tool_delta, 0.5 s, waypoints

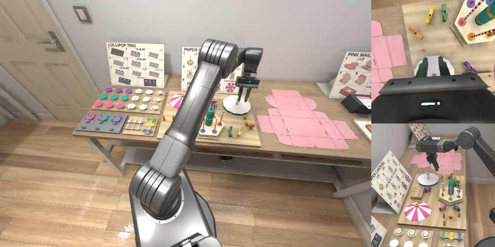R 323 541 628, -5 94 -34, -99 -1 13, 27. Camera 685, 0 77 64, 100 0 0

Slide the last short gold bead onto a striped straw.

R505453575501500500500
